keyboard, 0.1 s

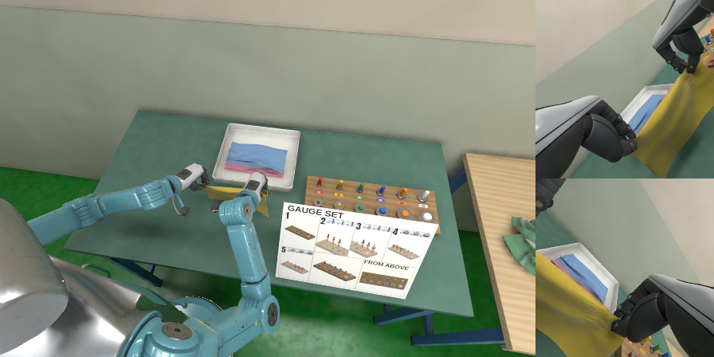R -36 832 458, 22 94 25, 29 -31 91, 0, tips 16 31 124, 21 46 124, 5 46 125. L -228 832 491, 20 95 25, -45 31 -83, 0, tips 16 -34 124, 22 -47 125, 4 -46 124. Base. Camera 1834, -2 86 52, 100 2 0

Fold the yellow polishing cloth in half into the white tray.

R> d2 f5 i1 x1 L> d1 f5 i1
